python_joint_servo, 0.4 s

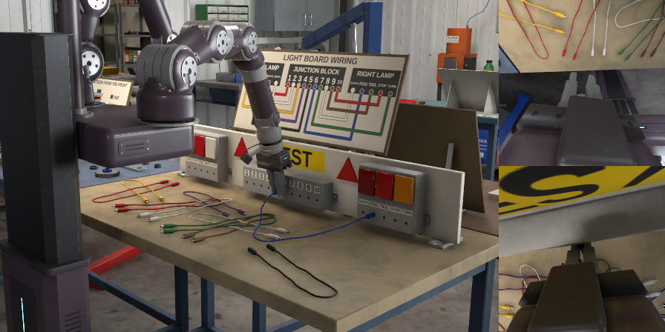R joints -20 70 9 69 -14 19 33, 570 -24 59, 24 0 -97, 0 -100 0, 11. L joints 2 12 15 128 -5 35 -13, 304 210 266, -18 4 -98, -25 -97 1, 21. Torso joints 873. Base. Camera -748 -1298 530, 67 71 -21, 73 -69 0
right.servo_j([-0.346, 1.217, 0.157, 1.212, -0.250, 0.338, 0.578])
right.gripper.move(0.011)
left.servo_j([0.040, 0.213, 0.255, 2.241, -0.086, 0.608, -0.222])
left.gripper.move(0.021)
torso.move(0.873)
base.move(0.000, 0.000, 0.000)

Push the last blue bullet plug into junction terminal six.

right.servo_j([-0.346, 1.211, 0.161, 1.217, -0.262, 0.329, 0.589])
right.gripper.move(0.026)
left.servo_j([0.040, 0.212, 0.256, 2.243, -0.086, 0.606, -0.222])
